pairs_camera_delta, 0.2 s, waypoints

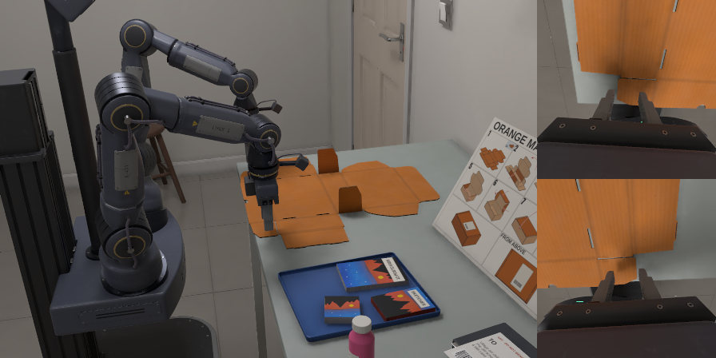R -3 94 1466, 6 87 50, 13 49 -86, 40. L -50 -52 1789, 7 94 33, 13 32 -94, 40. Base. Camera 733, -6 -91 -42

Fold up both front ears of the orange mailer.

R: position x=+1 y=+1 z=+1 rotation rx=-0.5 ry=-0.3 rz=+0.6 | L: position x=+2 y=+0 z=+1 rotation rx=+0.0 ry=-0.2 rz=+0.5 | base forward=+0 left=+0 turn_left=+0.0
